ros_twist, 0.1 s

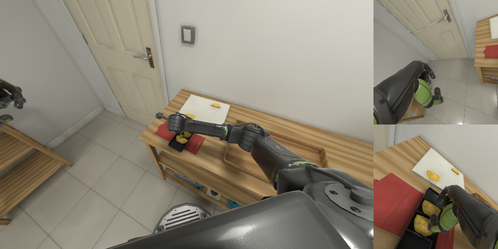R 504 -112 28, 2 0 -100, 73 -69 1, 23, tips 16 20 107, 16 74 108, 6 44 74, -10 41 63, -21 39 59. L 402 332 376, 1 1 -100, -100 0 -1, 15, tips 17 -26 107, 18 -68 108, 6 -43 74, -10 -40 66, -22 -39 60. Base. Head -14 50. Camera 97 -17 593, 62 -16 -77, -24 -97 0

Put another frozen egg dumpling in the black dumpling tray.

right_twist: {linear: {x: 0.011, y: -0.008, z: 0.082}, angular: {x: 0.00, y: 0.00, z: 0.00}}
right_gripper: {position: 0.029}
right_thumb: {thumb_x: 0.000, thumb_y: 0.000, thumb_z: 0.000}
right_index: {index_x: 0.000, index_y: 0.000, index_z: 0.000}
right_middle: {middle_x: 0.000, middle_y: 0.000, middle_z: 0.000}
right_ring: {ring_x: 0.000, ring_y: 0.000, ring_z: 0.000}
right_little: {little_x: 0.000, little_y: 0.000, little_z: 0.000}
left_twist: {linear: {x: 0.000, y: 0.000, z: 0.000}, angular: {x: 0.00, y: 0.00, z: 0.00}}
left_gripper: {position: 0.015}
left_thumb: {thumb_x: 0.000, thumb_y: 0.000, thumb_z: 0.000}
left_index: {index_x: 0.000, index_y: 0.000, index_z: 0.000}
left_middle: {middle_x: 0.000, middle_y: 0.000, middle_z: 0.000}
left_ring: {ring_x: 0.000, ring_y: 0.000, ring_z: 0.000}
left_little: {little_x: 0.000, little_y: 0.000, little_z: 0.000}
cmd_vel: {linear: {x: 0.000, y: 0.000}, angular: {z: 0.00}}
head: {pan: 0.00, tilt: 0.00}
